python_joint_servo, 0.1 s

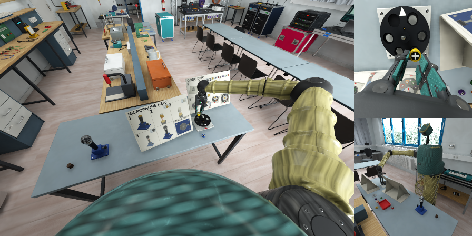R joints 91 53 69 100 87 70 -120, 743 -301 954, 0 0 -100, 20 98 0, 26. Torso joints 804. Base. Head -10 50. Camera 126 -14 1648, 63 -11 -77, -17 -98 0
arm.servo_j([1.595, 0.918, 1.210, 1.752, 1.522, 1.229, -2.099])
arm.gripper.move(0.026)
torso.move(0.804)
base.move(0.000, 0.000, 0.000)
head.move(-0.176, 0.873)

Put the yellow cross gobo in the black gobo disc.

arm.servo_j([1.587, 0.912, 1.204, 1.744, 1.518, 1.217, -2.125])
arm.gripper.move(0.000)
torso.move(0.802)
